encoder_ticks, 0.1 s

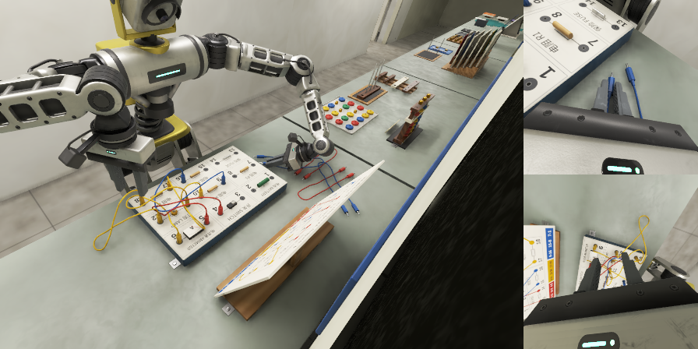R joints 116 66 -96 122 -71 100 117, 346 -259 1045, 0 -1 -100, -87 -50 0, 38. L joints 81 48 -117 77 137 -91 45, 326 247 815, -71 -41 -57, -49 87 0, 11. Torso joints 385. Base. Camera 779 -411 1470, -44 60 -67, 74 66 11
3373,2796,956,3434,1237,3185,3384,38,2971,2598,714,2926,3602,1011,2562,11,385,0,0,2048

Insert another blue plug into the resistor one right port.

3373,2797,957,3435,1237,3185,3384,38,3004,2614,719,2972,3584,1007,2583,0,385,0,0,2048
